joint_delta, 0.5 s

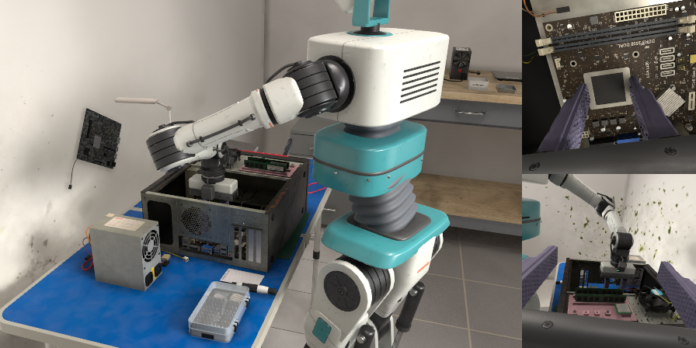R joints 88 53 -122 63 12 97 -120, 450 -224 353, -24 97 0, 97 24 0, 128. L joints 59 39 -90 97 -117 74 -4, 413 175 34, -1 0 -100, -92 -40 1, 50. Torso joints 393. Base. Camera -555 1032 739, 63 -68 -38, -73 -68 1

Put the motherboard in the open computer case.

L500500500500500500500515 B500500500
